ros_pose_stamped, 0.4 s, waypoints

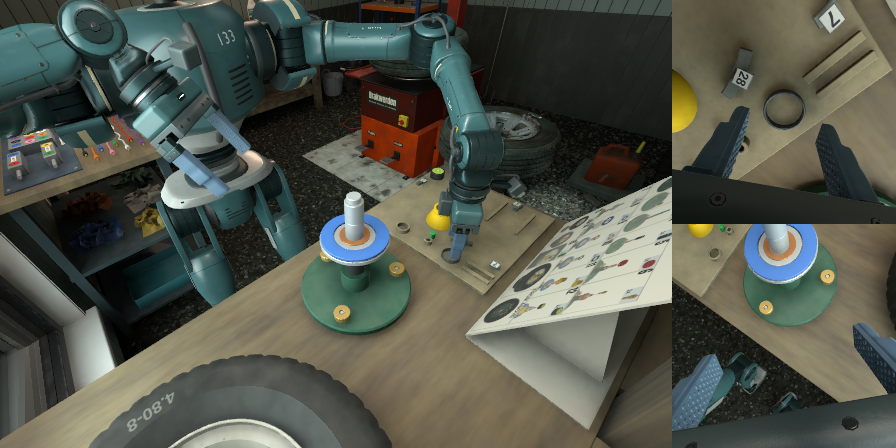R 327 -51 291, 33 43 -84, 78 -63 -1, 110. L 522 295 57, 0 0 -100, 65 -76 0, 57. Base. Camera 767 -158 526, -63 41 -66, 59 80 -6
right_pose: {position: {x: 0.3274, y: -0.0505, z: 0.2911}, orientation: {x: -0.867, y: -0.411, z: -0.252, w: 0.126}}
right_gripper: {position: 0.1100}
left_pose: {position: {x: 0.5216, y: 0.2950, z: 0.0567}, orientation: {x: -0.938, y: -0.348, z: -0.001, w: 0.002}}
left_gripper: {position: 0.0571}
base: {forward: 0.0000, left: 0.0000, turn_left: 0.000}

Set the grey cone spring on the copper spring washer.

right_pose: {position: {x: 0.3278, y: -0.0506, z: 0.2913}, orientation: {x: -0.867, y: -0.411, z: -0.252, w: 0.126}}
left_pose: {position: {x: 0.5212, y: 0.2946, z: 0.0236}, orientation: {x: -0.938, y: -0.347, z: -0.001, w: 0.001}}
base: {forward: -0.0002, left: 0.0001, turn_left: 0.000}
